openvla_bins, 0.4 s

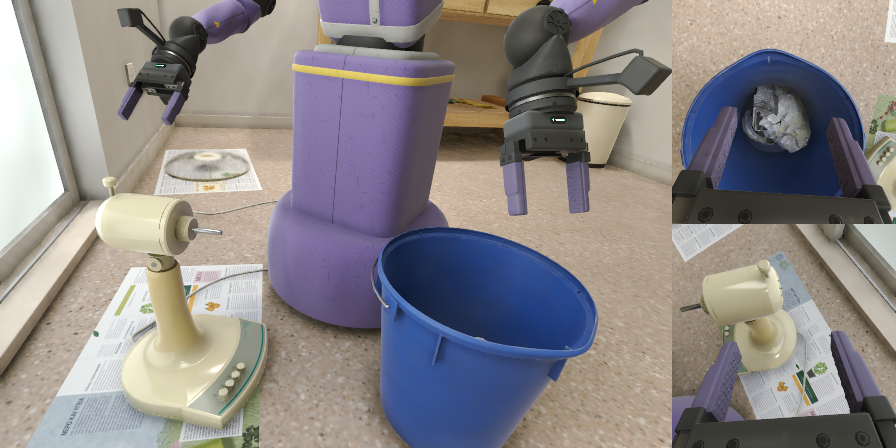R -301 -176 581, -21 89 -40, -97 -15 17, 68. L 226 -22 388, 5 100 -4, -97 4 -24, 68. Camera 534, 7 -89 -45

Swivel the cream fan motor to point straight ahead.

done
